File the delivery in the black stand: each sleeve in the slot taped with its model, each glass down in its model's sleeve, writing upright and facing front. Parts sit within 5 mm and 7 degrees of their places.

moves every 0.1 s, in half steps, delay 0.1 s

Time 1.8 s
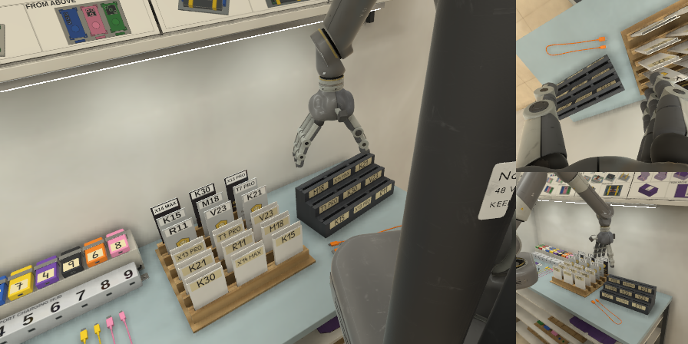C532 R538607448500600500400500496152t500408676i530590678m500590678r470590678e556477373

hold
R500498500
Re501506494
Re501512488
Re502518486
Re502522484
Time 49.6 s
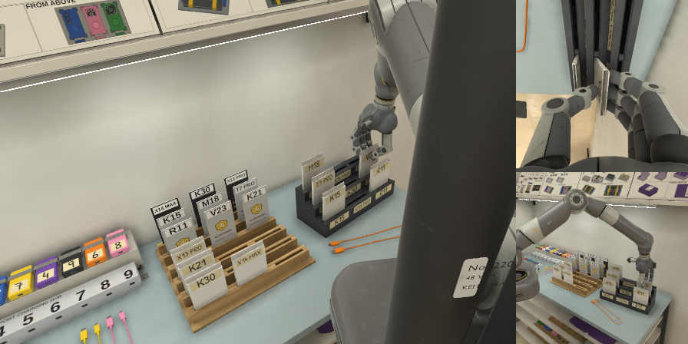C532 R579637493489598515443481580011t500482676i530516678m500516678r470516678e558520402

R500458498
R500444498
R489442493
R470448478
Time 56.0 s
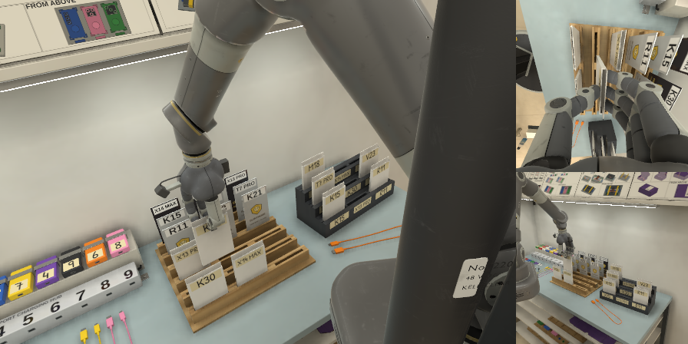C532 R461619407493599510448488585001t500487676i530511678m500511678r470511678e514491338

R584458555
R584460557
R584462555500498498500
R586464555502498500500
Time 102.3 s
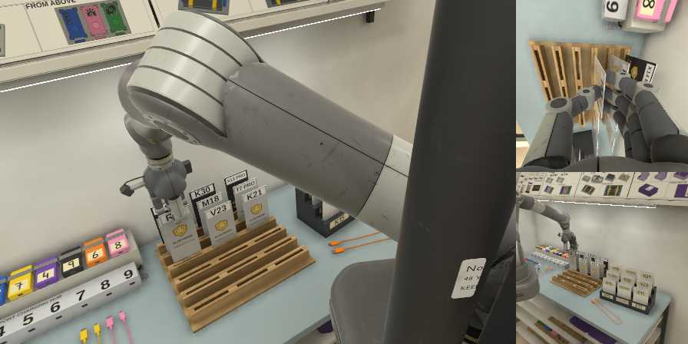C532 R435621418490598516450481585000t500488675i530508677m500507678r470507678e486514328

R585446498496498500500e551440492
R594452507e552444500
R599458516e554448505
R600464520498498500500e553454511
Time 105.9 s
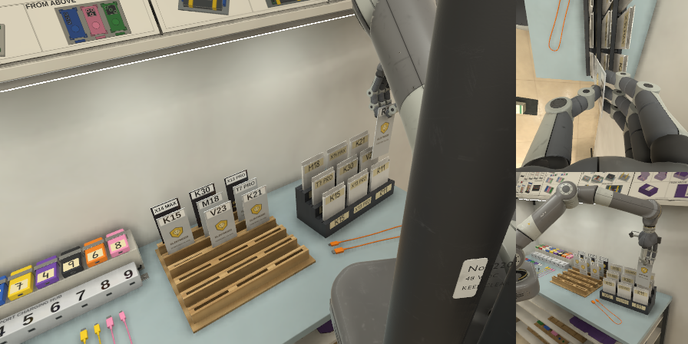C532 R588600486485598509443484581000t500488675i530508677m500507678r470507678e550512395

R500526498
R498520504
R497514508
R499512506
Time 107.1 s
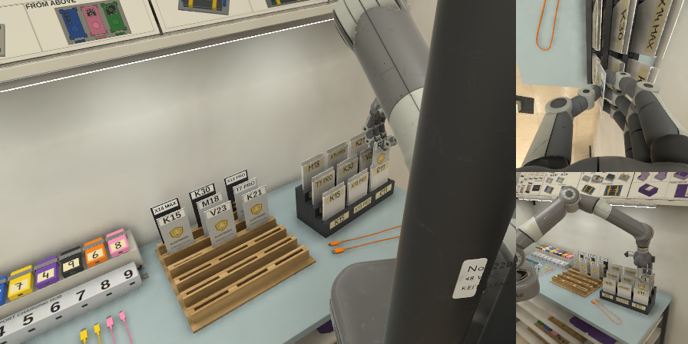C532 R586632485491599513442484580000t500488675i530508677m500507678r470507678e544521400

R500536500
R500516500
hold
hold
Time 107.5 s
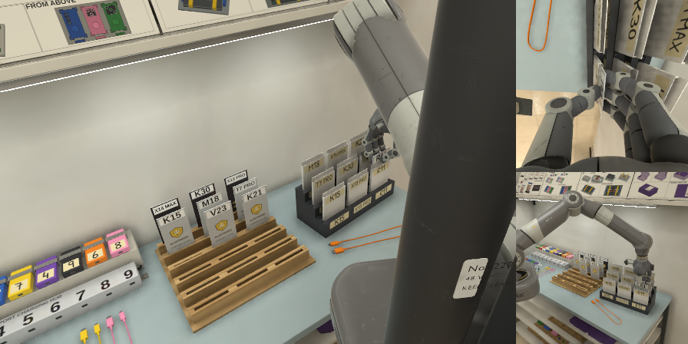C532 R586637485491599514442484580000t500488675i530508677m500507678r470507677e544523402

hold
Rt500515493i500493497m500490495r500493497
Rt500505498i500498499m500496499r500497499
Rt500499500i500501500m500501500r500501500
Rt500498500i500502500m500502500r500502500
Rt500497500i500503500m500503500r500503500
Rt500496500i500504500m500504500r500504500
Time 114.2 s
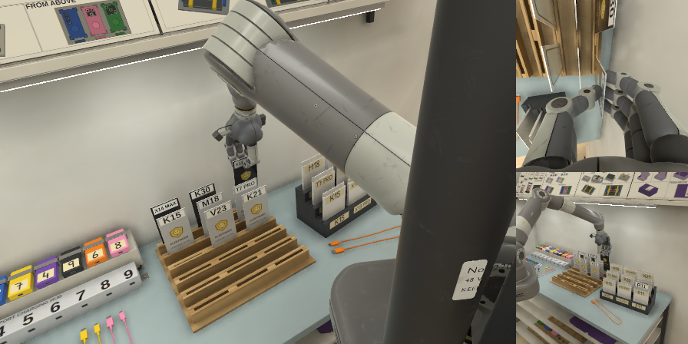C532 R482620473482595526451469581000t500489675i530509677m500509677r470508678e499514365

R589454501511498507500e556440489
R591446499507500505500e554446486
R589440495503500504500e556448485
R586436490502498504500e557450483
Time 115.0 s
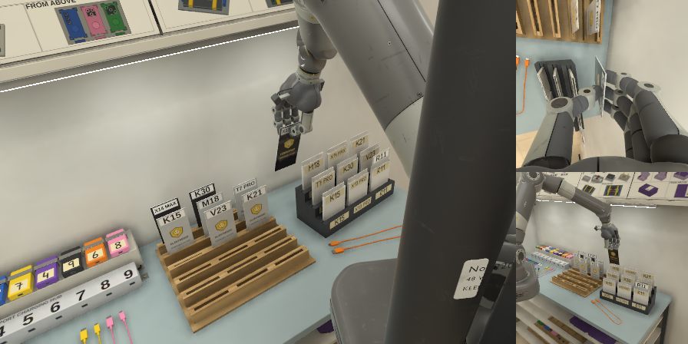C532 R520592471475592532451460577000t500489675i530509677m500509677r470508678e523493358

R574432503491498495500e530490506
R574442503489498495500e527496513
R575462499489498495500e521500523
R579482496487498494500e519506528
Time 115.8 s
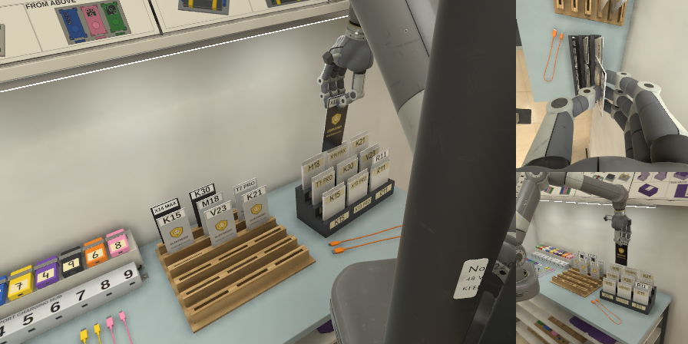C532 R553583470483597515446478581000t500489675i530509677m500509677r470508678e533494369

R554552503490498497500e507526543
R544554505492498497500e505528541
R531550510e504526537
R521542511498500498500
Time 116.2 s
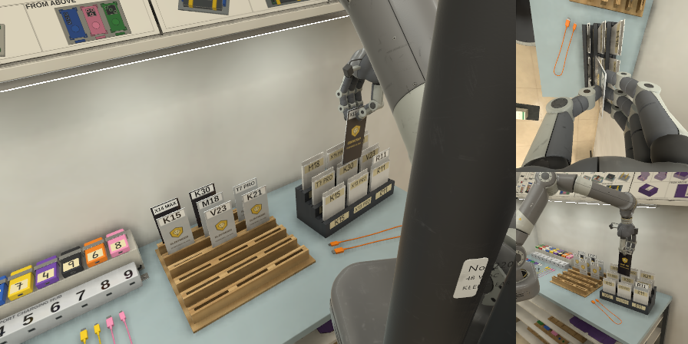C532 R563593471484598509444484581000t500489675i530509677m500509677r470508678e535500378

R511522505
R504506500
hold
hold
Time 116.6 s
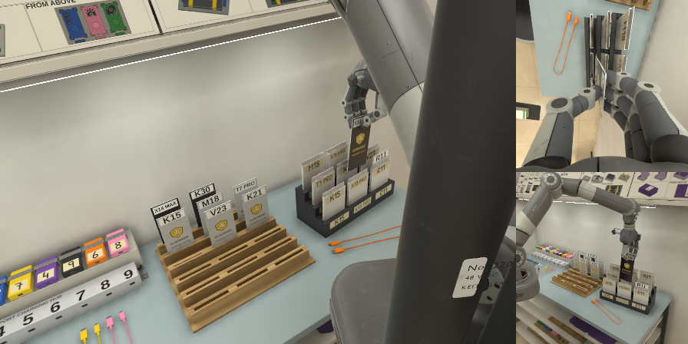C532 R565598472485599509444484581000t500489675i530509677m500509677r470508678e535502380

R503510494498498500500
R506520487498496498500
R505526489
R500526496
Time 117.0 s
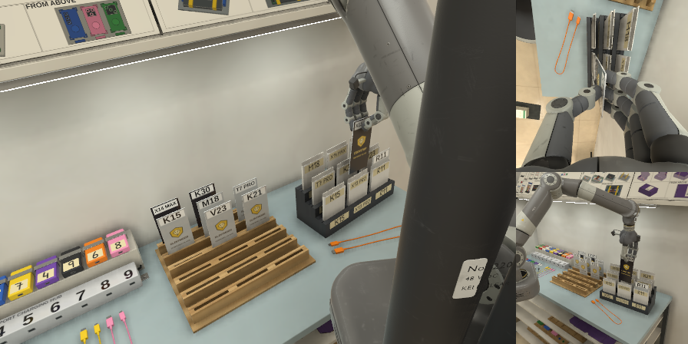C532 R566601470486599508442485580000t500489675i530509677m500509677r470508678e535502380

R498520504
R497514506
R500512504
R502516502
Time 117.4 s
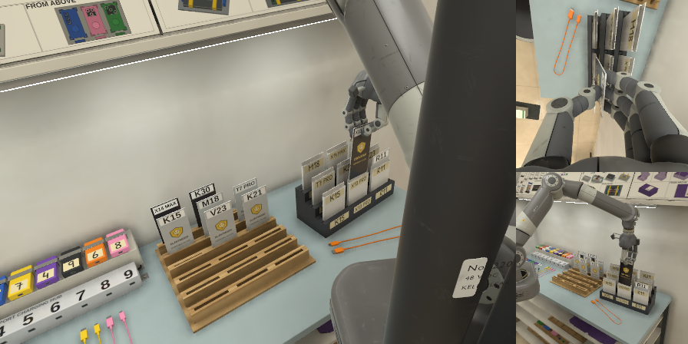C532 R565605471486599508442486580000t500489675i530509677m500509677r470508678e534503382

R496534498502500496500
R489554491505500493500
R485574488505500493500e469518506
R491588491505500495500e472530517
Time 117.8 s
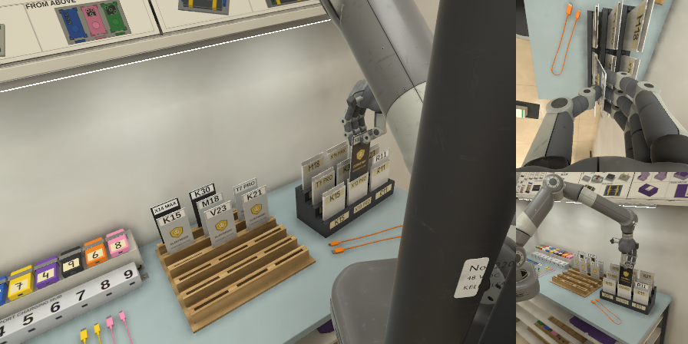C532 R564617469490599510442486580000t500489675i530509677m500509677r470508678e530506383

R498592496e485534526
R502582498
R502558498
R500536498
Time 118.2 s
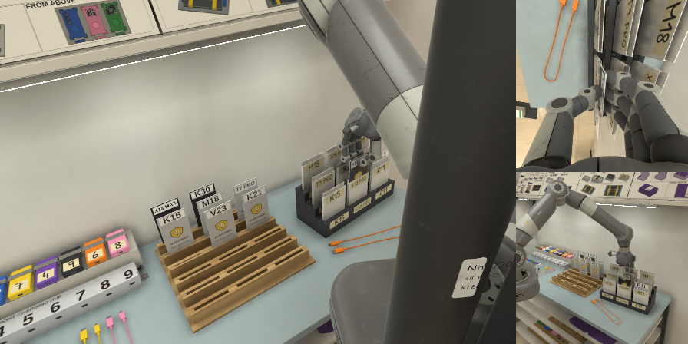C532 R563635469491599511442486580000t500489675i530509677m500509677r470508678e528513389

R500516498
R500504500
hold
hold
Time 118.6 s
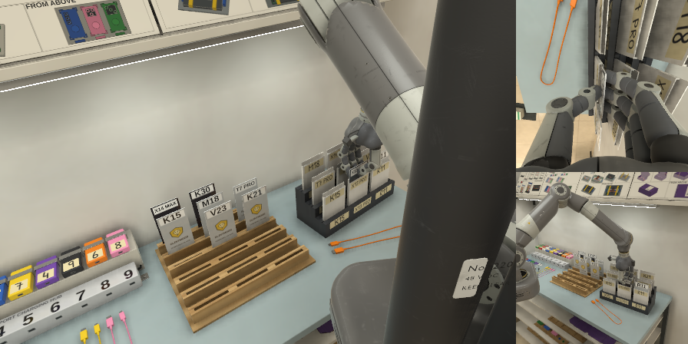C532 R563637469491599511442486580000t500489675i530509677m500509677r470508678e529514390

Rt500516492i500491496m500493497r500491496
Rt500505498i500497499m500497499r500497499
Rt500499500i500501500m500501500r500501500
Rt500498500i500502500m500502500r500502500
Rt500497500i500503500m500503500r500503500
Rt500496500i500504500m500504500r500504500
Rt500494500i500505500m500505500r500506500
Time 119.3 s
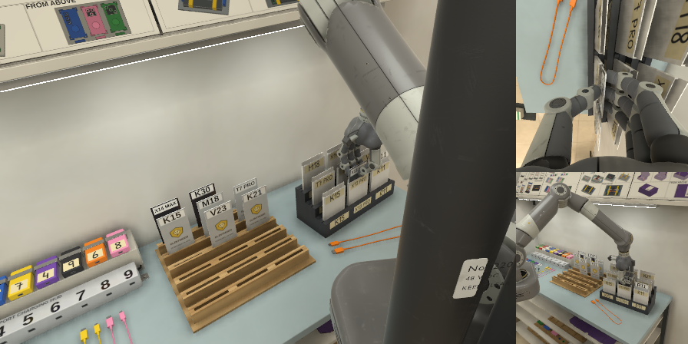C532 R563637469491599511442486580005t500485676i530513678m500513678r470512678e529514390

Rt500496500
Ri500503500m500503500
Rt500499500r500502500
R500498500
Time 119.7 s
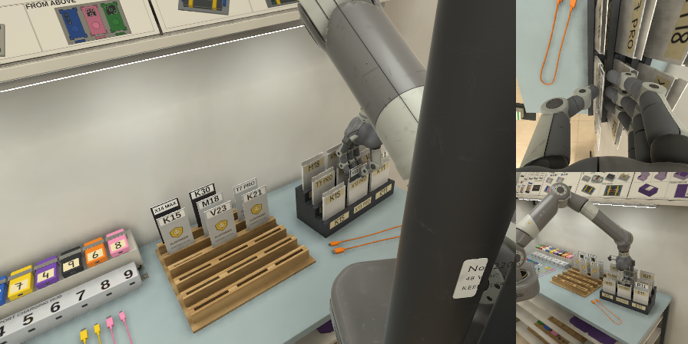C532 R563637469491599511442486580012t500481676i530517678m500516678r470516678e529514390

R500484500
R500466500
R500450498
R496442498e495478475
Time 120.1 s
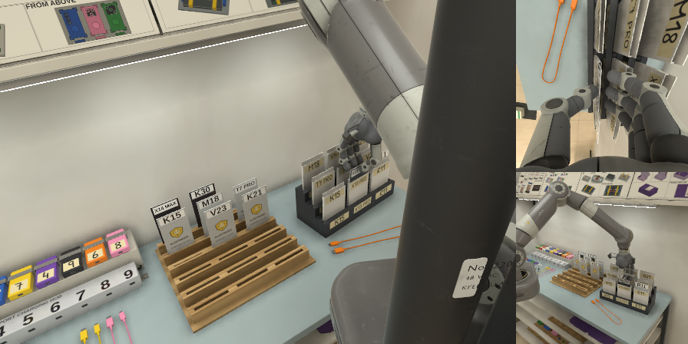C532 R563630469491599512442485580012t500481676i530517678m500517678r470517678e529510387

R477444493
R449450486
R424460479500502500500
R407472472
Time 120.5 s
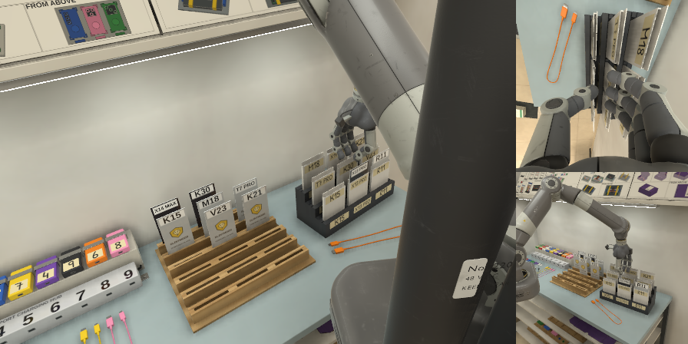C532 R550618465491599512442485580012t500481676i530517678m500517678r470517678e525504377

R399482472500502500500e454486448
R397488471500502500500e452492450
R397494469500502500500e457494452
R397498471e461498455
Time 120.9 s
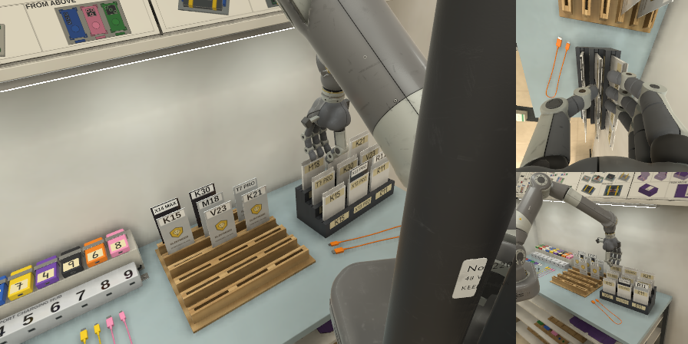C532 R530616459491599513444484581012t500481676i530517678m500517678r470517678e515501366

R397502471500502500500e461504457
R395504471e461506459
R395506471500502502500e460510463
R396508473e460514465
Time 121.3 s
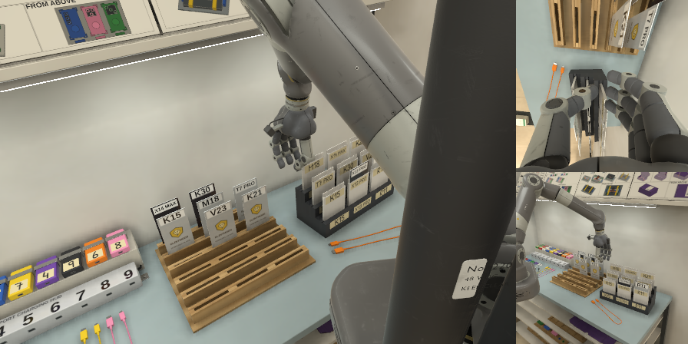C532 R507616453491599513445484582012t500481676i530517678m500517678r470517678e506503356

R396510473502502502500e462516465
R396510473e462518467
R396510473e461522469
R398512474500502500500e461526471
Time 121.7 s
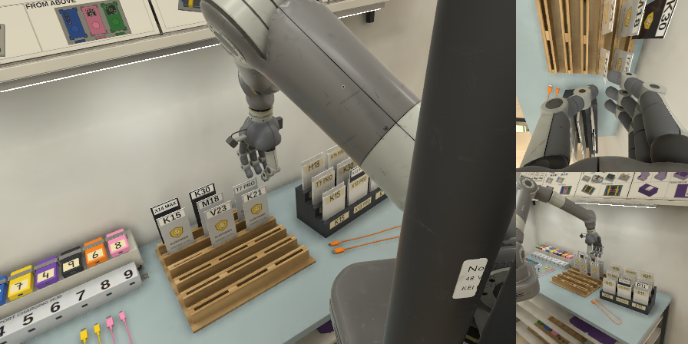C532 R483619447491599514446483582012t500481676i530517678m500517678r470517678e497507349

R396512473e463528471
R397512471502502502500e465528472
R397514471e465532474
R396512473502502502500e464536478
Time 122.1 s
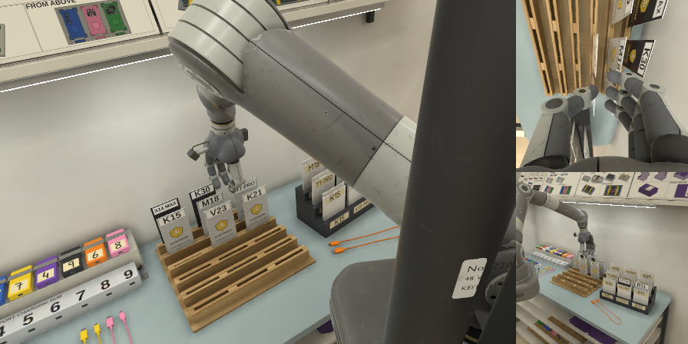C532 R457622440491598515448483583012t500481676i530517678m500517678r470517678e488514343

R396514473e466538480
R396514473e466542484
R398514474502502502500e467544486
R402514474e471544488
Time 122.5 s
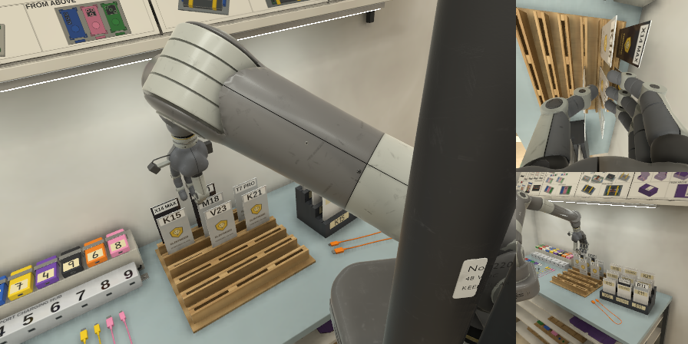C532 R437625435491598515449482584012t500481676i530517678m500517678r470517678e480524339

R416512478
R437510484
R469506492
R494500497500502502500
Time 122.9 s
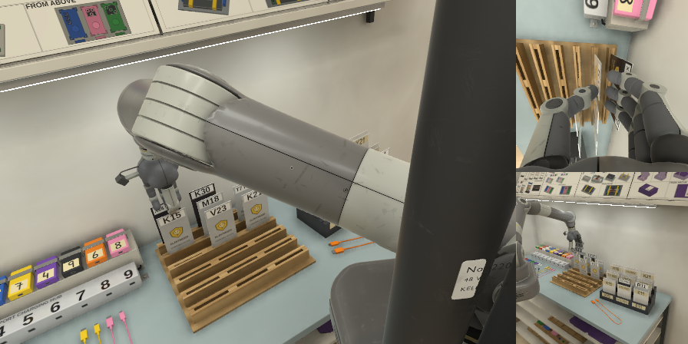C532 R423627431491598516449482584012t500481676i530517678m500517678r470517678e477531338

R502498500
hold
R500504502
R502524502
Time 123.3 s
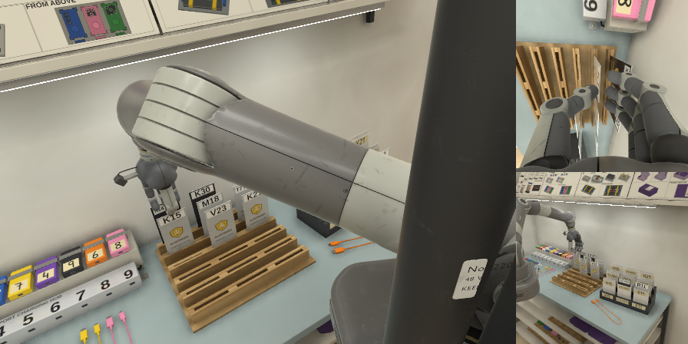C532 R423627431490598516450482585012t500481676i530517678m500517678r470517678e477531338

R502546500
R500552500
R500544500
R502524500e492516497
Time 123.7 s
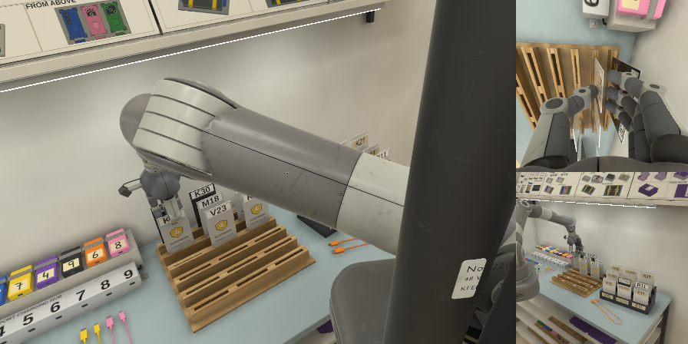C532 R423637431491598516450482585012t500481676i530517678m500517678r470517678e475535340

hold
hold
hold
Rt500504500i500497500m500497500r500496500
Ri500496500m500496500r500495500
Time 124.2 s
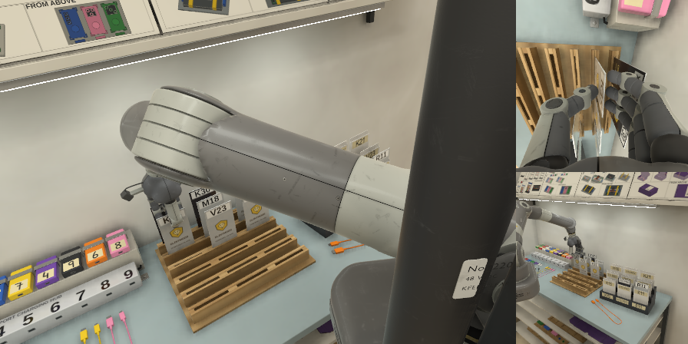C532 R423638431490598516450481585011t500482676i530516678m500516678r470516678e474536339

Rt500504500i500496500r500495500
Rt500504500i500496500m500496500r500495500
Rt500504500i500496500m500496500r500495500
Rt500504500i500496500m500496500r500495500
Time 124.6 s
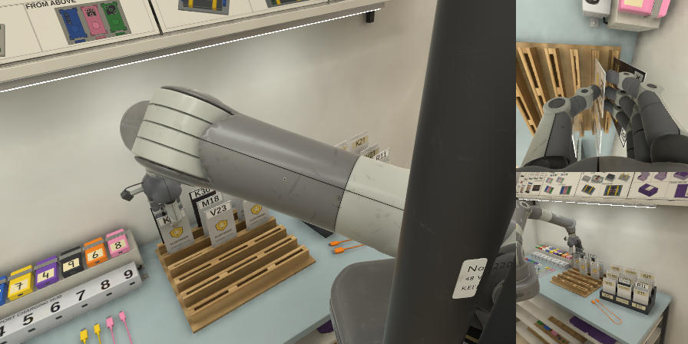C532 R423638431490598516450481585002t500486676i530512678m500512678r470511678e474536339

Rt500504500i500496500m500496500r500499500
Rt500504498i500499499m500499499r500498498
Rt500512494i500495497m500495497r500493496
Rt500519490i500491496m500491496r500489495
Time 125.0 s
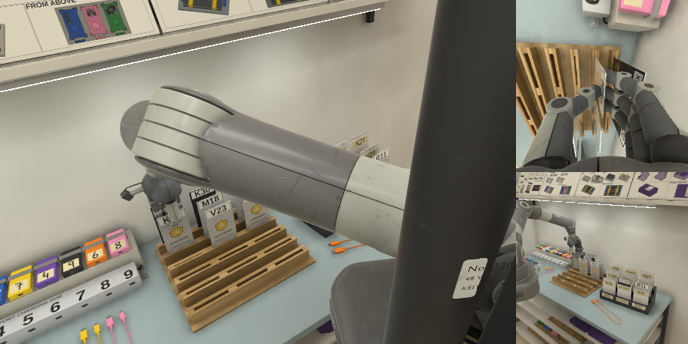C532 R423638431490598516450482585000t500489675i530510677m500509677r470509677e474536339

R500498500t500520489i500489495m500490495r500488495
R500482500m500490496
R500466500
R502450498i500490496
R502442496
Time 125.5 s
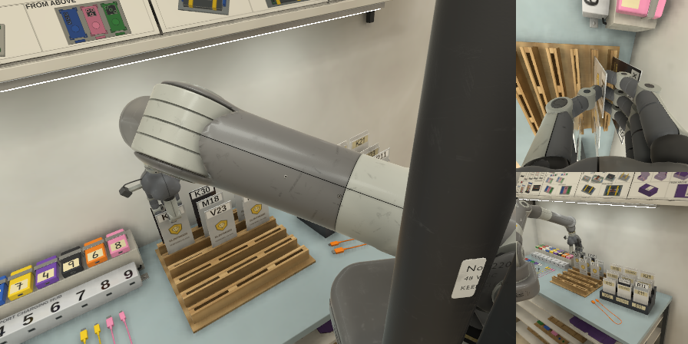C532 R423632431490598516450481584000t500490675i530509677m500509677r470508677e476533338

R514442482500498500500
R528448465498498500500
R542452453
R554456450496498498500e530444451
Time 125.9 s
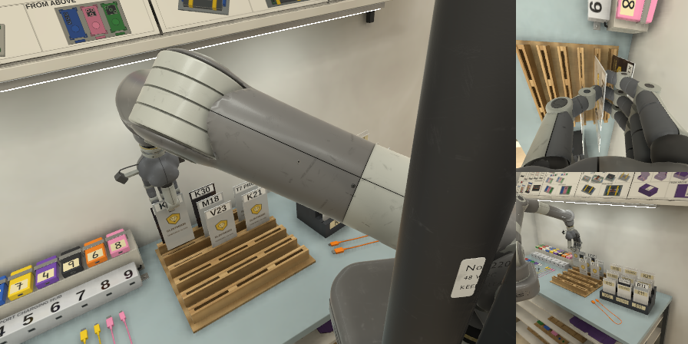C532 R427621426490598515449481584000t500490675i530509677m500509677r470508677e481521331

R568458454e536442454
R581460464496500500500e545438463
R593462477
R600464490498498500500
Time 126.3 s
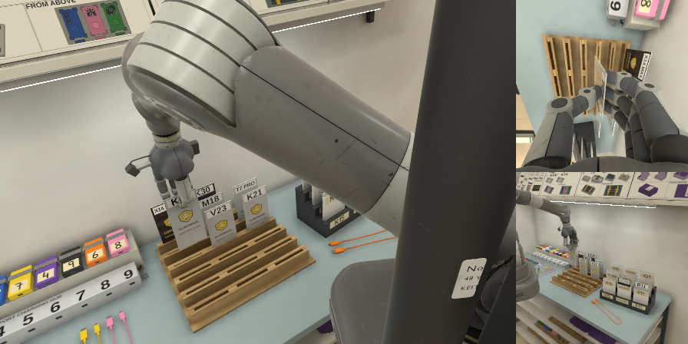C532 R443612417489598514449483584000t500490675i530509677m500509677r470508677e491507323

R604466505
R605470515496498498500e551456508
R604472523496498498500e546464516
R601474530498498500500e546466522
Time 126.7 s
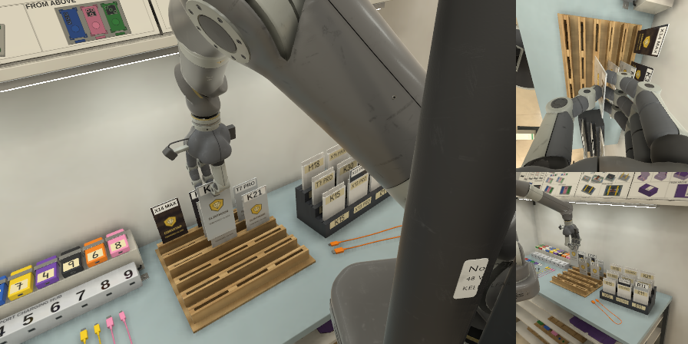C532 R469604419488599512447484583000t500490675i530509677m500509677r470508677e504496324

R601476534
R602480537
R600480540498498500500
R597482544e534486536
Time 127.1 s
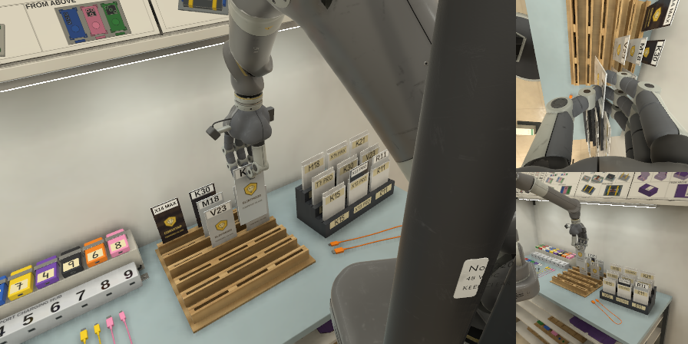C532 R491599427487599511446484583000t500490675i530509677m500509677r470508677e515489331

R597484548e524492537
R595486548498498500500e523494541
R595488550e522498547
R594490552e518504551
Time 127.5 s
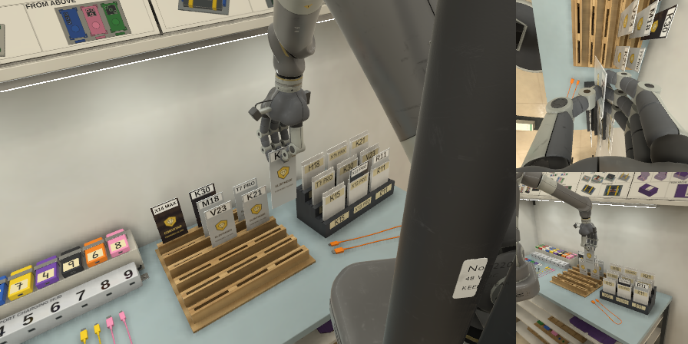C532 R510596436487599510445484582000t500490675i530509677m500509677r470508677e520488340

R592494554500500500500e516508554
R590498555500498500500e515512560
R584502553e513516562
R577504548500500502500e511518558
